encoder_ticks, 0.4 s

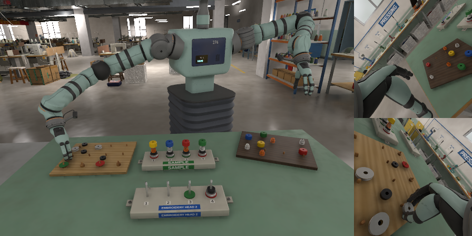R joints -18 71 10 56 135 -63 -53, 262 -701 26, 0 0 -100, 98 18 0, 23, tips 13 20 105, 20 54 106, 5 56 106. L joints 90 92 -96 130 75 -49 65, 426 259 206, 0 0 -100, -94 34 0, 81, tips 13 10 103, 18 -89 104, 3 -90 105. Torso joints 320. Base. Camera 1086 -541 457, -87 31 -37, 35 94 -3
1845,2853,2164,2689,3579,1334,1442,23,13,20,105,20,54,106,5,56,106,3073,3094,952,3528,2905,1496,2793,81,13,10,103,18,-89,104,3,-90,105,320,0,0,2048

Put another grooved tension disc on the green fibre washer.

1832,2863,2173,2702,3583,1332,1452,6,13,34,101,19,49,104,5,51,103,3073,3094,952,3528,2905,1496,2792,81,13,10,103,18,-89,104,3,-90,105,320,0,0,2048
